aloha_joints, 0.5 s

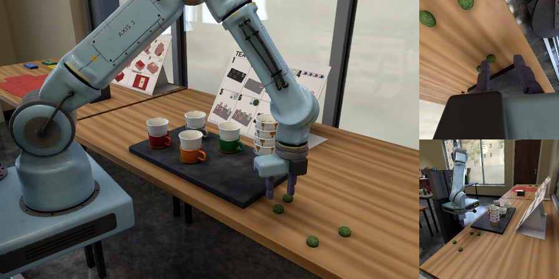R joints 20 44 -22 106 17 40 40, 469 -296 70, 1 -1 -100, -94 34 -1, 39. Torso joints 528. Base. Camera -80 -750 505, 54 74 -41, 80 -59 -1
[0.354, 0.761, -0.386, 1.856, 0.296, 0.698, 0.703, 0.54, 0.528, 0.000, 0.000, 0.000]

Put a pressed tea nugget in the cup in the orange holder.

[0.505, 0.945, -0.376, 1.579, 0.257, 0.825, 0.627, 0.54, 0.528, 0.000, 0.000, 0.000]
